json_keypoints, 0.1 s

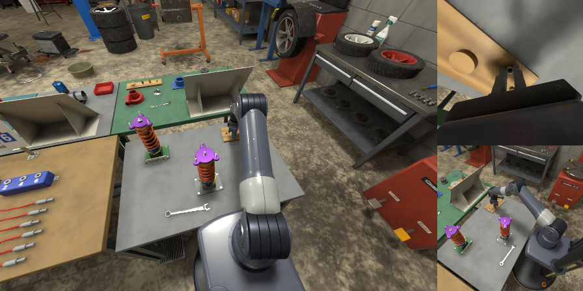R 654 -148 27, 0 1 -100, -79 62 0, 17. Base. Head -16 52. Camera 15 133 802, 60 -17 -79, -27 -96 0
{"arm": {"points": [653.6, -149.1, 146.6, 668.4, -159.3, 26.5, 639.6, -136.7, 26.6]}, "base": [0.0, 0.0, 0.000], "head": [-0.272, 0.902]}

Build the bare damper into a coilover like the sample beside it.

{"arm": {"points": [653.5, -148.9, 151.1, 666.4, -157.6, 31.1, 641.4, -138.1, 31.2]}}
